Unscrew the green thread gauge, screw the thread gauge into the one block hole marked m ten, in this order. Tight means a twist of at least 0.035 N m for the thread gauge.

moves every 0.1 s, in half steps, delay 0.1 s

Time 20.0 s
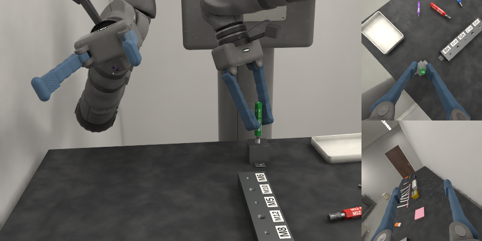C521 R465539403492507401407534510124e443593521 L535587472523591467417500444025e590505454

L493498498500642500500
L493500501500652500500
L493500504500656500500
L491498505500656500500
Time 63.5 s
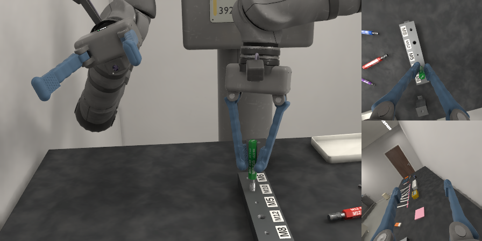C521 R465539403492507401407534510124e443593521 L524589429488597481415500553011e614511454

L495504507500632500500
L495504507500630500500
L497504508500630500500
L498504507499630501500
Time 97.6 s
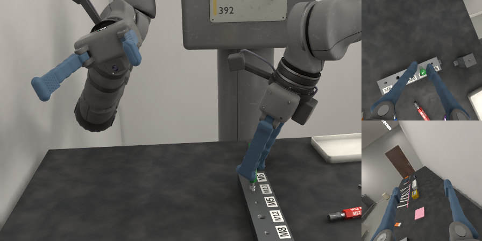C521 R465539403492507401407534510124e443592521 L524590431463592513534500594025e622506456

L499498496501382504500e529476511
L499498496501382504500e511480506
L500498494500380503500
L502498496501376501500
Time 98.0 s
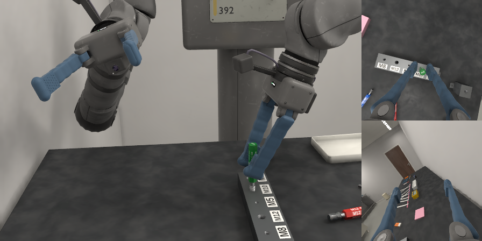C521 R465539403492507401407534510124e443593521 L524590431461592489473500596025e625503458

L503498494500370500500
L505498493499360501500
L505498493497352500500
L506498495497346500500
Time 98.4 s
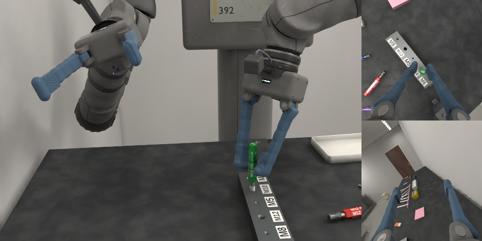C521 R465539403492507401407534510124e443593521 L524590430477592468418500558025e616501455

L507498496497342500500
L508498500499340499500
L508500503499340499500
L508500506499342499500
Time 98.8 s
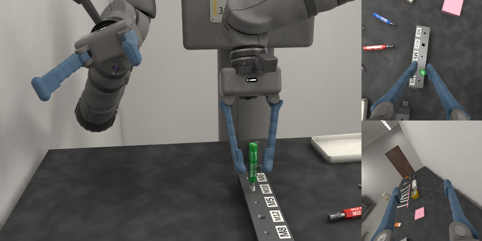C521 R465539403491507401407534510124e443593521 L526590429508592461402499480025e597502453

L507500507499352499500
L505500509499374499500
L502498509500408497475
L501500507501444499500
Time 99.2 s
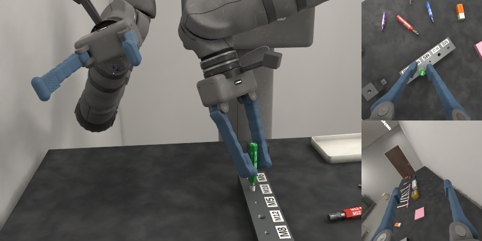C521 R465539403491507401407534511124e443593521 L527590430533592477443500418025e584506454

hold
L499500501500490500500
L500500500
hold
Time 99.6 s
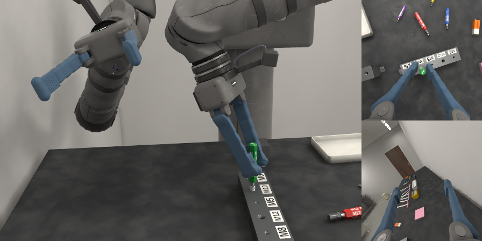C521 R465539403492507401407534510124e443593521 L527590430537591483458500409012e582507454

hold
hold
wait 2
L499500499500528500500
L497500497500558500500
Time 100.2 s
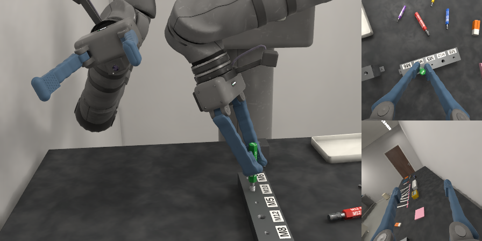C521 R465539403492507401407534510124e443593521 L527590430537591482456500410011e582507454

L496500496500598500500
L495500494500626500500
L493500495500644500500
L493500495501652499500
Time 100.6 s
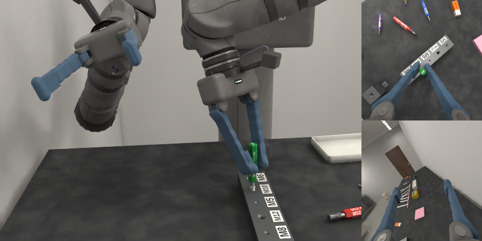C521 R465539403492507401407534510124e443592521 L526590430520591465414499449011e592503454

L492500497500654497500e617480504
L492500500500656497500e623488510
L491500502499656499500e624496514
L493500504499656499500e617502518
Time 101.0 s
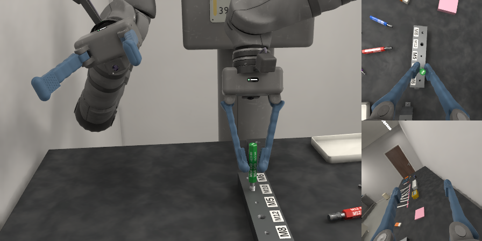C521 R465539403492507401407534510124e443592521 L525590429489592462404500528011e610501455

L494500505499646501500e594498520
L494500505499636501500e568494519
L495500507499626501500
L497500506497618500500
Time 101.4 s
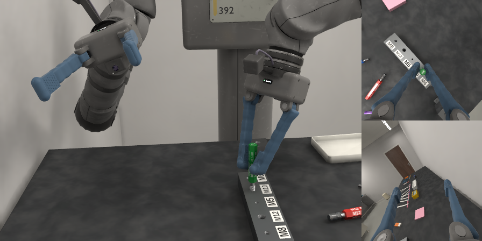C521 R465539403492507401407534510124e443593521 L524590430465592480449499586011e623501457

L497500506499614501500
L498500507499614501500
L500500506499614501500
L501500507499616501500
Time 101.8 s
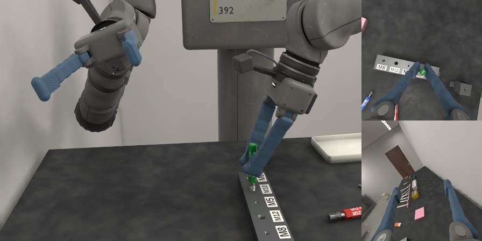C521 R465539403492507401407534510124e443593521 L524590431460592504507499600011e624504457

L501500507499620501500
L503500506500628503500
L505500506500634503500
L505502506500642503500
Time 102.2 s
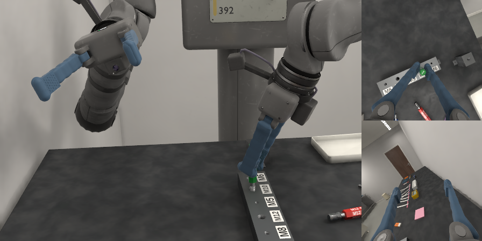C521 R465539403491507401407534510124e443593521 L524590432471592528566499575011e613507454

L506500503500634503500
L506500503500616503500
L504500502500586503514
L503500500499552501500
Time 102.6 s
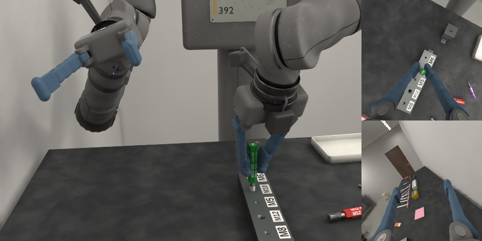C521 R465539403491507401407534510124e443593521 L525590433492591541598500520011e595507453

hold
hold
hold
hold
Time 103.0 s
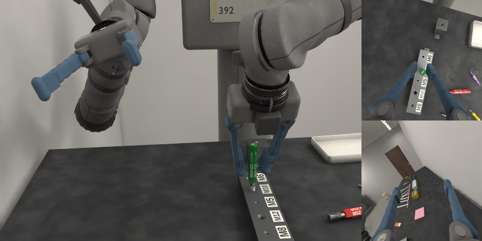C521 R465539403492507401407534510124e443593521 L525590433496591541600500509025e592506453

L499500499500486500500
L497500500500458500500
L496502498500424500500
L496500498500392500500
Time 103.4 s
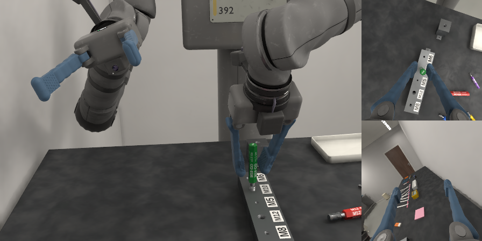C521 R465539403492507401407534510124e443592521 L525590433490591539597500525025e597507453

L494500497500372500500e627504509
L493498495501362501500e628498516
L495498494500362503500
L495496494500368503500
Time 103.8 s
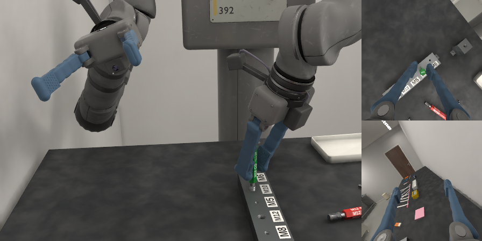C521 R465539403492507401407534510124e443592521 L524591432469592524560500580025e615507455

L496496496500374503500
L496496496501380504500
L499498496501384504500e531472513
L500498494501386504500e512474508
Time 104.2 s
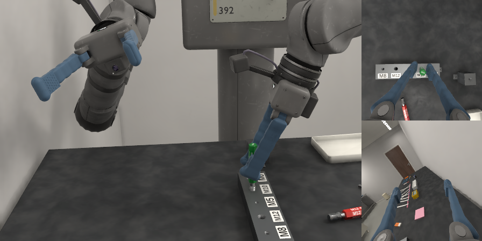C521 R465539403492507401407534510124e443592521 L524590431460592499499501600025e624503457

L500500497501384501500e493478501
L502498496501380501500e472480496
L502498496500374500500
L505498493499364501500
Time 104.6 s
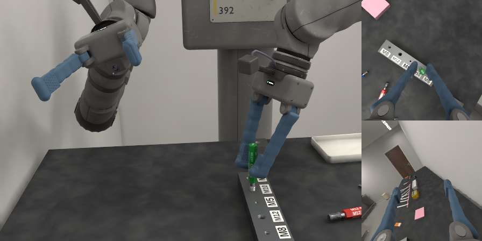C521 R465539403492507401407534510124e443593521 L524590430468592477441500581025e622500457

L505498493499354501500
L506498495497346500500
L507498496497342500500e369496487
L509498498497342500500e365500491
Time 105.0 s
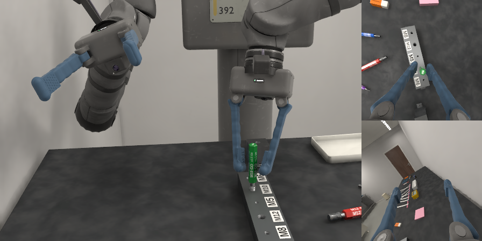C521 R465539403491507401407534510124e443593521 L525590429493592461401500517025e607499454

L508500500499342499500
L507500505499342499500
L505500509499346499500
L504498510499368499500
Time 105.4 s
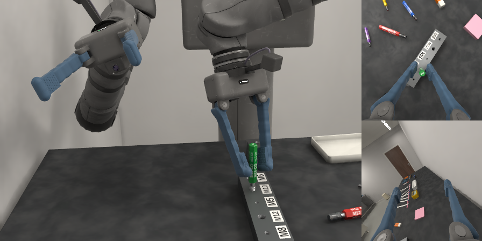C521 R465539403491507401407534511124e443593521 L526590429524592468421500439025e589501454

L502498509500396497475
L501500507501434499500
hold
L501500501500486500500
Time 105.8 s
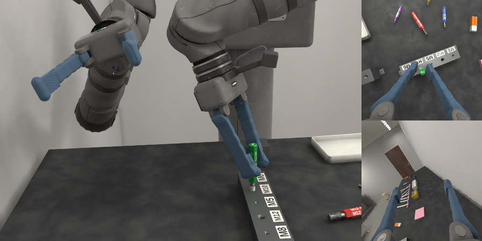C521 R465539403492507401407534510124e443593521 L527590430537591483456500410012e581505455

hold
hold
L500500500500506500500
L499500499500530500500
L499500496500562500500
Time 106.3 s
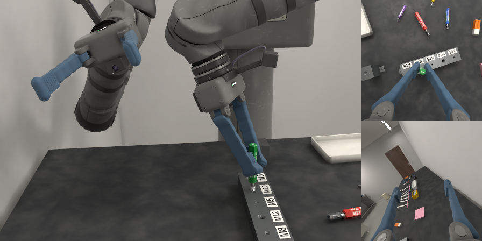C521 R465539403492507401407534510124e443593521 L527590430537591483457500410011e581504455

L497500494500600500500
L495500494500628500500
L495500494500644500500
L493500495499652499500
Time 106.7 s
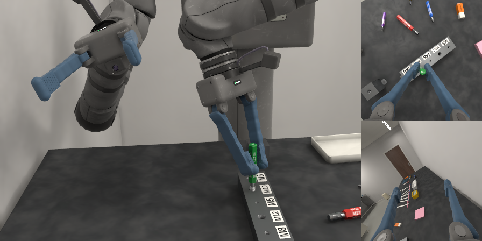C521 R465539403492507401407534510124e443592521 L526590430523591467419499442011e591500454

L492500497500656497500
L492500500500656497500
L491500502500658497500
L493500504499654499500e615502520
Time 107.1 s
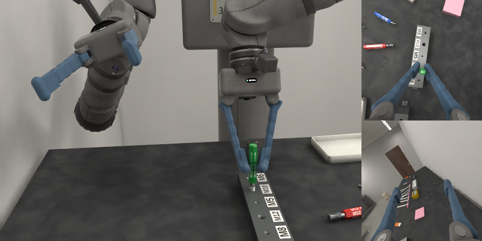C521 R465539403492507401407534510124e443592521 L525590429492592461402500519011e610499455

L493500504499646501500e591494520
L494500505499636501500e566492516
L494500505499626501500e543498512
L497500506497618503500
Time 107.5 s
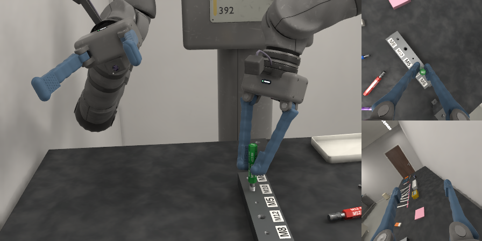C521 R465539403492507401407534510124e443592521 L524590430467592478443499582011e622499457

L497500506497614503500
L498500507497612503500
L500500506499614501500
L500500506499616501500
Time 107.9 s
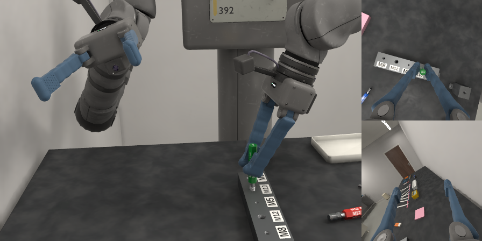C521 R465539403492507401407534510124e443593521 L524590431460592501500499600011e623503457

L501500507499622501500
L503500506497628503500
L504500507498636504500
L505500506500642503500
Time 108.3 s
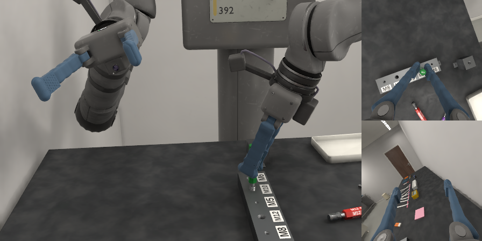C521 R465539403492507401407534510124e443593521 L524590432469592525560499580011e612507454

L506500503500634503500
L506500503499616501514
L504500502499582501500
L503500500499548501500
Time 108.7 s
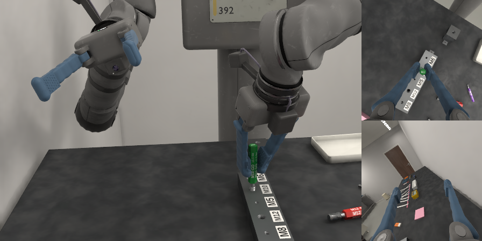C521 R465539403491507401407534510124e443593521 L525590433491591540597500524012e595506453

L501500499
hold
hold
hold
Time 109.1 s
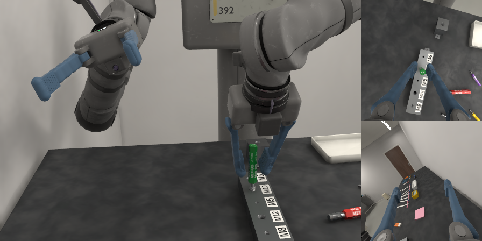C521 R465539403492507401407534510124e443593521 L525590433496591541600500510025e592506453

hold
L497500500500474500500
L497500500500444500500
L496500498500406500500
L496500496500378500500e621502506
